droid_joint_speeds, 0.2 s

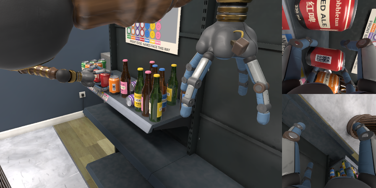R joints 93 91 -79 105 94 -101 -78, 503 -646 299, 0 0 -100, 0 100 0, 195, tips 0 -110 179, 109 0 179, 0 109 179, -109 0 179. L joints 92 55 -132 126 -40 -51 -46, 649 292 67, 97 1 -24, 16 72 67, 107, tips 0 64 178, 64 0 178, 0 -63 179, -63 -1 178. Torso joints 513. Base. Camera 81 -921 502, 53 76 -38, 82 -57 1

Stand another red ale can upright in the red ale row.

[0.00, 0.00, 0.00, 0.00, 0.00, 0.00, 0.00, 0.00, 0.000, 0.000, 0.000, 0.000, 0.000, 0.000, 0.000, 0.000, 0.000, 0.000, 0.000, 0.000, -0.38, 0.37, 0.32, 0.28, 1.23, -0.42, -0.44, 0.45, 0.000, 0.000, 0.000, -0.005, 0.001, 0.000, 0.000, 0.000, 0.000, 0.000, 0.000, 0.000, 0.000, 0.000, 0.000, 0.00]
